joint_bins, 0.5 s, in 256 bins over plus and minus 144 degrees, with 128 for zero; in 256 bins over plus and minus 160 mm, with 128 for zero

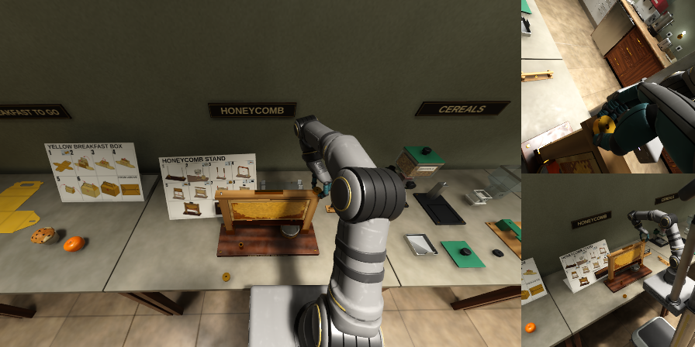R joints 8 29 14 79 -19 108 162, 430 -39 297, 1 0 -100, -91 -42 0, 20, tips 9 23 104, 20 53 104, 6 58 105. Torso joints 589. Base. Head 0 45. Camera 22 157 784, 71 0 -71, 0 -100 0

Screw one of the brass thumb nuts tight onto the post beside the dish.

128 128 128 128 128 128 128 93 124 111 132 129 138 130 128 139 130 128 128 128 128 128 128
